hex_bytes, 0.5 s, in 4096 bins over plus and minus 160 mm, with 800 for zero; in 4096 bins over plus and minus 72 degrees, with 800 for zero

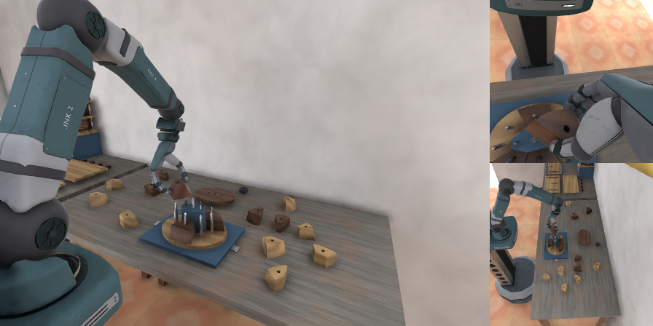R -203 335 716, 52 85 -7, -80 45 -39, 43, tips 15 16 124, 25 75 126, 6 73 125. Base. Camera 514, 1 34 94, 100 -3 0

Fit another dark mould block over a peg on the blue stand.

B6365A9BB6486C2574B318147FF8097FE7EF7FF800800800800800800
